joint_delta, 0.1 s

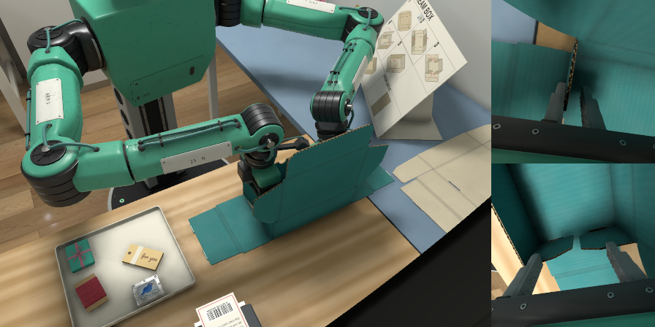R joints 91 20 -87 92 91 -93 -4, 587 -21 883, -1 0 -100, 97 -23 -1, 87. L joints 83 44 -87 105 67 -77 56, 642 185 830, 36 -5 -93, -14 -99 0, 21. Torso joints 507. Base. Camera 1005 -369 1585, -54 40 -74, 59 81 1

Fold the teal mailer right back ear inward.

R496501495504492505501501 L495480499516460502540503 B500500500
